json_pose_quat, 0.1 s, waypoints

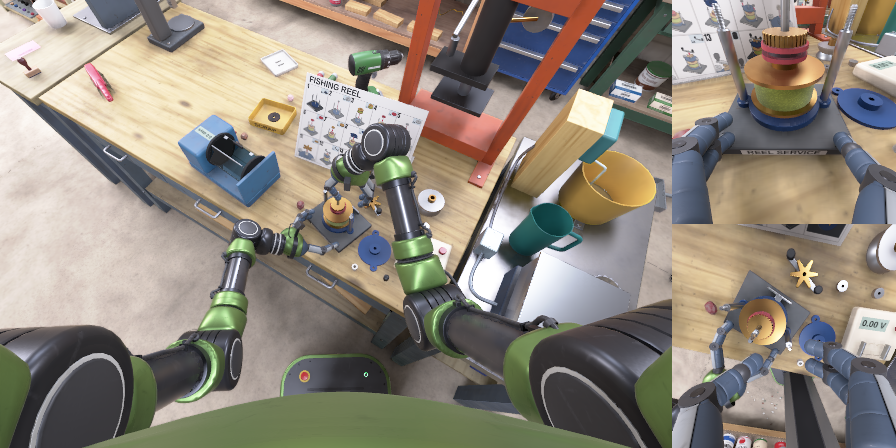R 541 -49 1090, 0 -3 -100, -21 -98 3, 45, tips 0 -31 145, 12 30 146, -12 30 146. L 528 31 934, 57 -69 -45, -80 -60 -8, 109, tips 0 64 145, 12 -63 147, -12 -62 146. Base. Camera 94 -2 1802, 46 -1 -89, -2 -100 0
{"right": {"position": [0.541, -0.049, 1.090], "rotation": [0.016, 0.994, -0.105, 0.002], "gripper": 0.045, "thumb": [0.000, -0.031, 0.145], "index": [0.012, 0.030, 0.146], "middle": [-0.012, 0.030, 0.146]}, "left": {"position": [0.528, 0.031, 0.934], "rotation": [0.205, 0.752, -0.396, 0.485], "gripper": 0.109, "thumb": [0.000, 0.064, 0.145], "index": [0.012, -0.063, 0.147], "middle": [-0.012, -0.062, 0.146]}, "base": [0.000, 0.000, 0.000]}

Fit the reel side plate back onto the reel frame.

{"right": {"position": [0.500, -0.088, 1.050], "rotation": [0.016, 0.985, -0.170, -0.004], "gripper": 0.044, "index": [0.012, 0.031, 0.146], "middle": [-0.012, 0.031, 0.146]}, "left": {"position": [0.524, 0.032, 0.922], "rotation": [0.201, 0.755, -0.403, 0.477], "index": [0.012, -0.063, 0.146], "middle": [-0.012, -0.063, 0.146]}, "base": [0.000, 0.000, 0.001]}
